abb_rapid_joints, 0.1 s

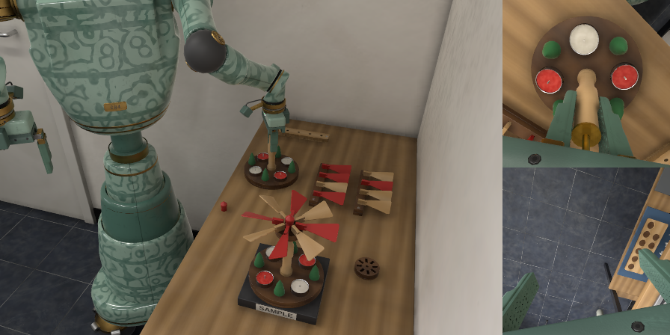R joints 100 38 -104 99 -114 96 -149, 469 -179 1100, 0 0 -100, 0 100 0, 110. L joints 85 -6 133 125 106 72 115, 203 431 904, 1 1 -100, -100 6 0, 23. Torso joints 448. Base. Camera 1282 119 1631, -79 18 -59, 22 97 0
T_ROB_R: MoveAbsJ [100.4,37.7,-103.9,98.7,-114.4,95.9,-149.2], vmax, fine, tool0;
T_ROB_R: g_MoveTo 110.0;
T_ROB_L: MoveAbsJ [85.0,-6.1,132.9,125.0,106.1,71.6,115.1], vmax, fine, tool0;
T_ROB_L: g_MoveTo 22.7;
Set_torso [447.7];
Set_base [0.0,0.0,0.0];

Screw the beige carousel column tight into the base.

T_ROB_R: MoveAbsJ [100.4,37.7,-103.9,98.6,-114.4,95.8,-149.2], vmax, fine, tool0;
T_ROB_L: MoveAbsJ [82.1,-8.8,130.3,124.6,104.6,75.3,88.3], vmax, fine, tool0;
T_ROB_L: g_MoveTo 13.8;
